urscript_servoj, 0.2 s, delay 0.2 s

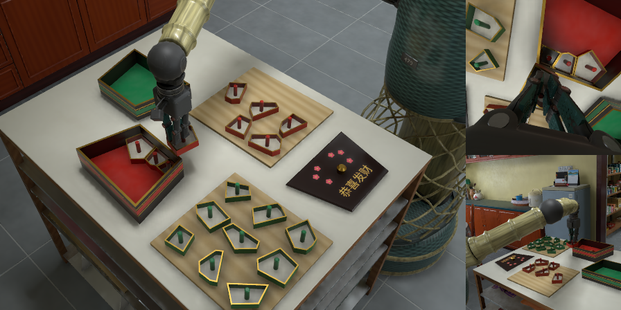R joints 113 22 60 70 -62 -80 24, 915 -116 145, -2 0 -100, 27 -96 -1, 11. Torso joints 567. Base. Camera 1271 717 1049, -36 -57 -74, -84 54 0
servoj([1.9713, 0.3923, 1.0470, 1.2227, -1.0795, -1.3938, 0.4106])
rq_move(231)
set_torso([0.567])
set_base([0.000, 0.000, 0.0000])

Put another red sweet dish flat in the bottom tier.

servoj([1.8427, 0.2051, 1.1073, 0.7976, -1.1009, -1.4838, -0.1270])
rq_move(255)
set_torso([0.566])
